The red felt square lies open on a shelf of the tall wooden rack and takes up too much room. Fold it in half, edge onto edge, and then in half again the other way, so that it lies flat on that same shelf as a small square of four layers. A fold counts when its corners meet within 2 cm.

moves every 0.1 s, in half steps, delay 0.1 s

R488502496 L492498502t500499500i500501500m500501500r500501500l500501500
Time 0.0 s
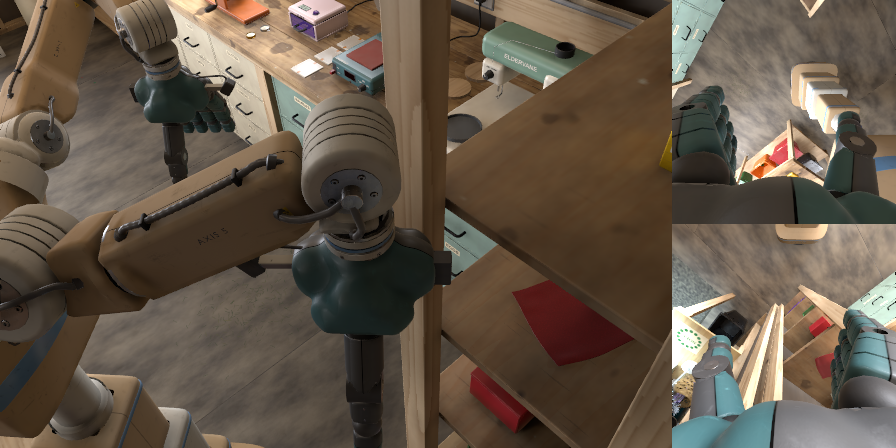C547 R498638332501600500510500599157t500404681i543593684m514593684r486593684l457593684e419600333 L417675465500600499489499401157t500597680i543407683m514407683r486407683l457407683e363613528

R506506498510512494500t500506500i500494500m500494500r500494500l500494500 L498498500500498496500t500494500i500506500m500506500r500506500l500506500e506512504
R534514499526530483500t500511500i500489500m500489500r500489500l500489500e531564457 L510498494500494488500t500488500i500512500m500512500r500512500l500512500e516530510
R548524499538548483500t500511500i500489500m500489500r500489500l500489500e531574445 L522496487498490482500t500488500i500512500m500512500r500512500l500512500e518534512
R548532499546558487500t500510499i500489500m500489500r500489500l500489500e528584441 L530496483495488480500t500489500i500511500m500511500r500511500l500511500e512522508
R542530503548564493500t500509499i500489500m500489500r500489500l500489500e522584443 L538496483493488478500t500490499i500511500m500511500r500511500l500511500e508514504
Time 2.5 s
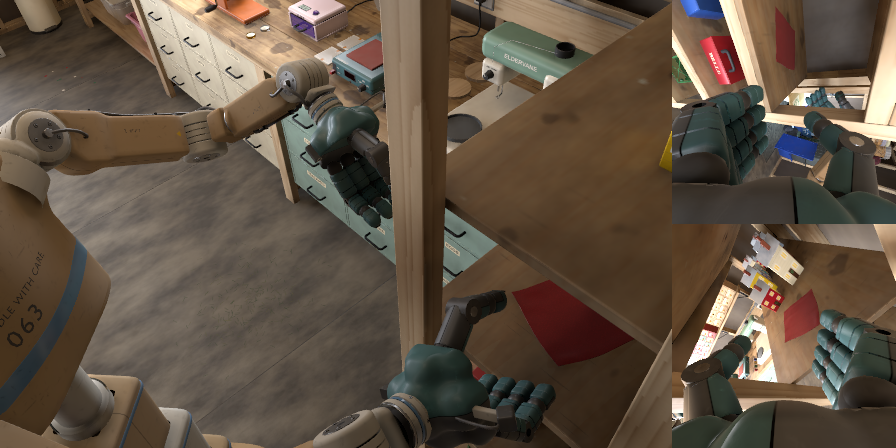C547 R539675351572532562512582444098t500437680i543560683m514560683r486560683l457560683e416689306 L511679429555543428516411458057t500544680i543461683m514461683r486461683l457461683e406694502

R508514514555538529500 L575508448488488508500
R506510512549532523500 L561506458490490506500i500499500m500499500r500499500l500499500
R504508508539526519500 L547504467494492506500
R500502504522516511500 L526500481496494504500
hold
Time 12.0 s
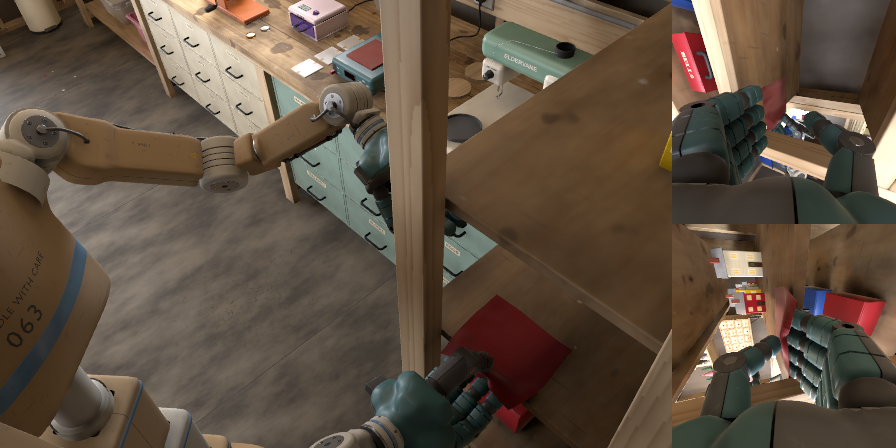C547 R534704359575526561480597484003t500484681i543513683m514513683r486513683l457513683e403709315 L529682417558540429526409469058t500543681i543460683m514460683r486460683l457460683e420696480

R500480504498502502500t500506500i500495500m500495500r500495500l500495500
R502474508496506506500t500506500i500495500m500495500r500495500l500495500
R506468514494506508500t500506500i500495500m500495500r500495500l500495500
R510470518492506510500t500502499i500494500m500494500r500494500l500494500
R515474520490506510500t500505498i500497499m500497499r500497499l500497499
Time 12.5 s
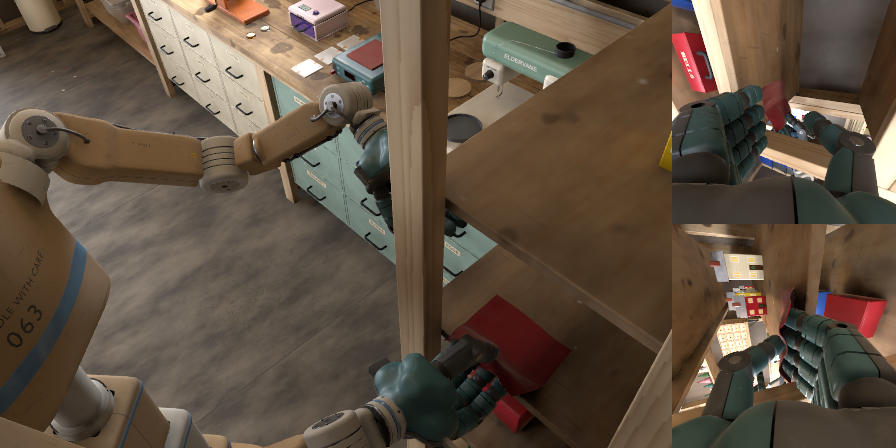C547 R536698362575533557474594481000t500487682i543509685m514509685r486509685l457509685e407705318 L529682417558540429526409469058t500543681i543460683m514460683r486460683l457460683e420696480

R517478520492506510500t500510496i500495498m500495498r500495498l500496498
R519482522492504510500t500514494i500495497m500495497r500495497l500495497
R521486521492504510500t500515494
R519492520492502512500t500514494
R516498516492500510500
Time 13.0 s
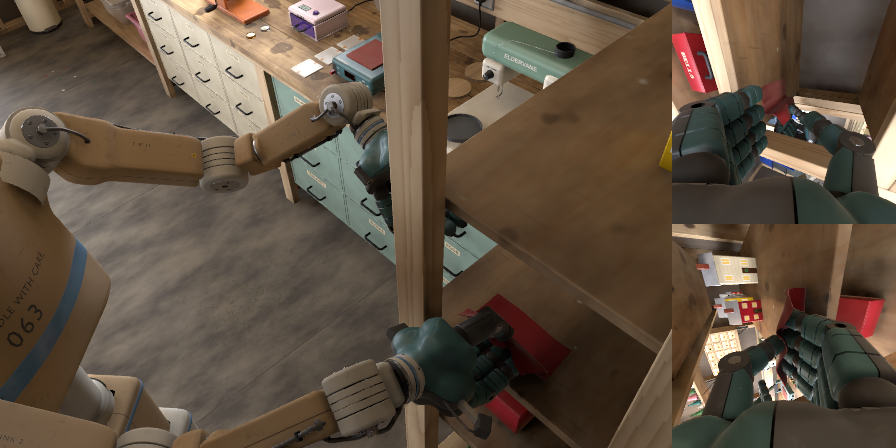C547 R542695368573545551463589475000t500488682i543508684m514508684r486508684l457508684e415695324 L529682417558540429526409469058t500543681i543460683m514460683r486460683l457460683e420696480

R516500516492500508500
R516500516494502508500
R516500518496500506500m500494498r500494498
R512502514496500504500i500494498l500494498
R504500506
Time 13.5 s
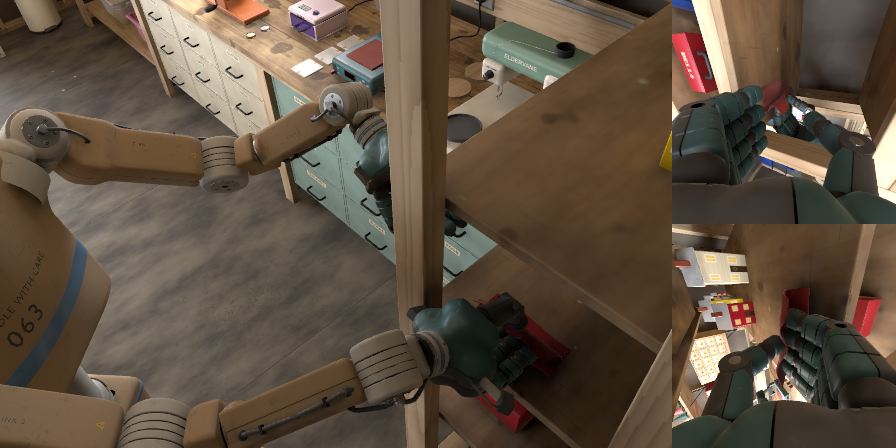C547 R549697373570552549457585470000t500488682i543508684m514508684r486508684l457508684e421684329 L529682417558540429526409469058t500543681i543460683m514460683r486460683l457460683e420696480

hold
hold
hold
hold
hold
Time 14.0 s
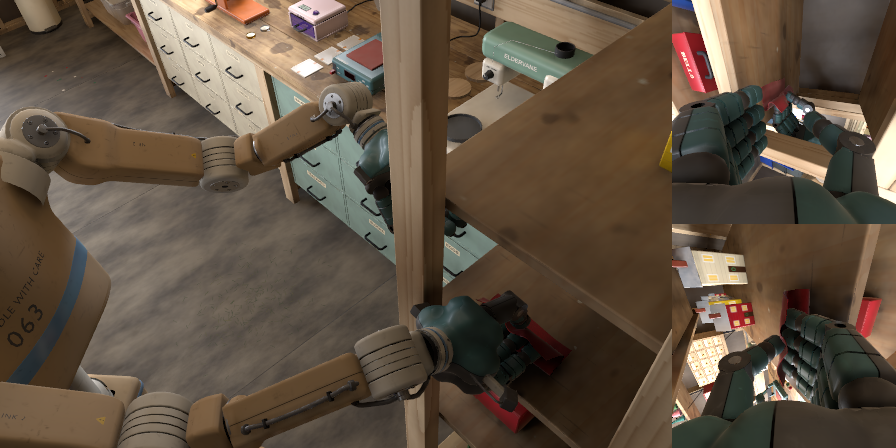C547 R549697373570553548457585470000t500487682i543508684m514508684r486508684l457508684e421684329 L529682417558540429526409469058t500543681i543460683m514460683r486460683l457460683e420696480

hold
hold
hold
hold
R492496498
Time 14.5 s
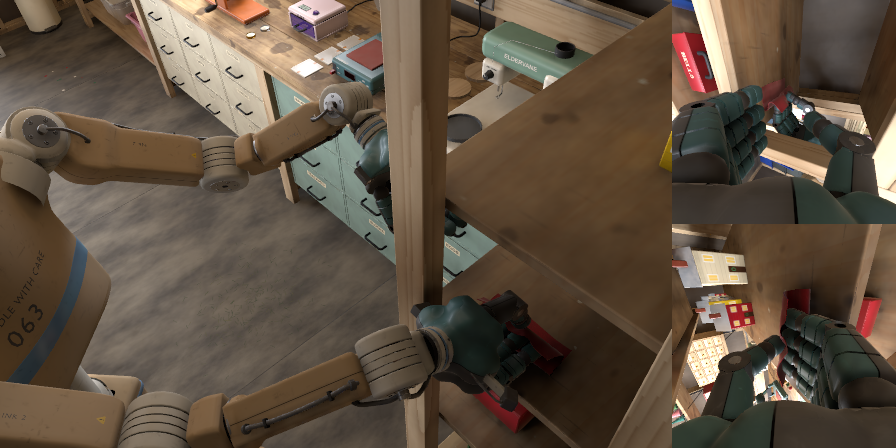C547 R549697373570553548457585470000t500487682i543508684m514508684r486508684l457508684e421684329 L529682417558540429526409469058t500543681i543460683m514460683r486460683l457460683e420696480

hold
hold
hold
hold
R496496498500504500500
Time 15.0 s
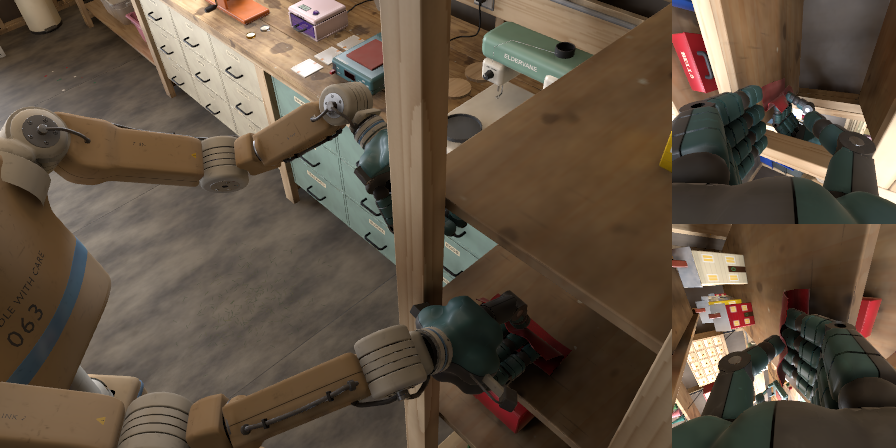C547 R549697373570553548457585470000t500487682i543508684m514508684r486508684l457508684e421684329 L529682417558540429526409469058t500543681i543460683m514460683r486460683l457460683e420696480

R498496500500510500500
R496494502500512500500
R496494502500510500500
R496496500500506500500
hold
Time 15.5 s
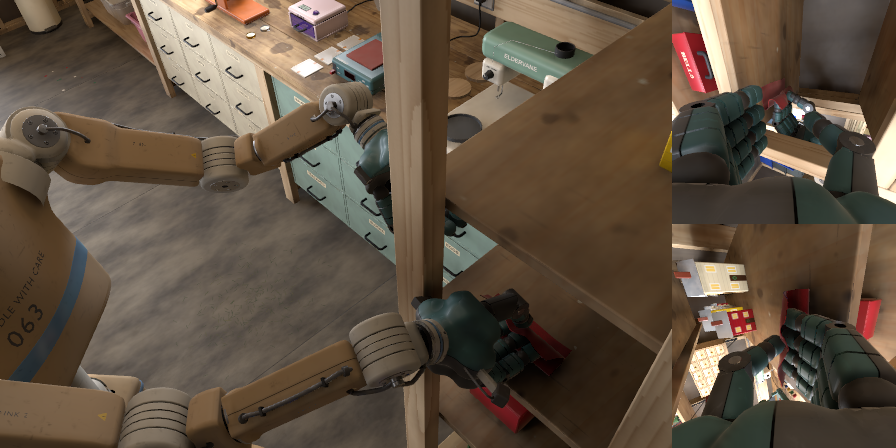C547 R550697374574553542454585474000t500487682i543508684m514508684r486508684l457508684e421686332 L529682417558540429526409469058t500543681i543460683m514460683r486460683l457460683e420696480

hold
hold
hold
R494496498
hold
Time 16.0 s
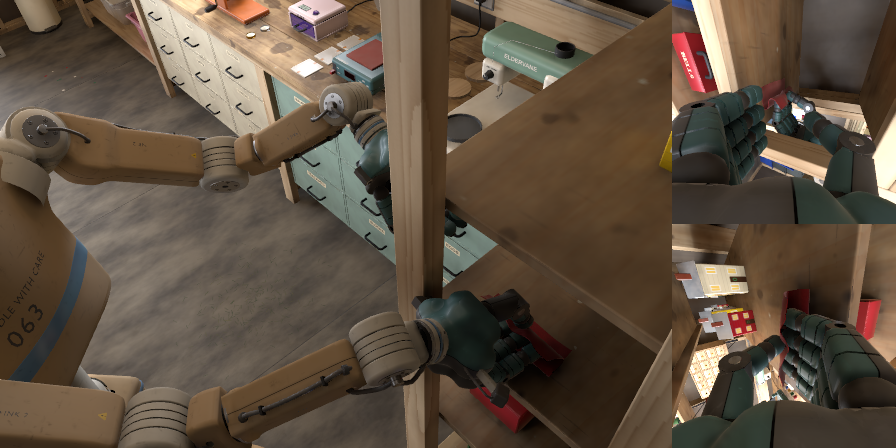C547 R550697373574553542454585474000t500487682i543508684m514508684r486508684l457508684e421686332 L529682417558540429526409469058t500543681i543460683m514460683r486460683l457460683e420696480

hold
hold
hold
hold
hold
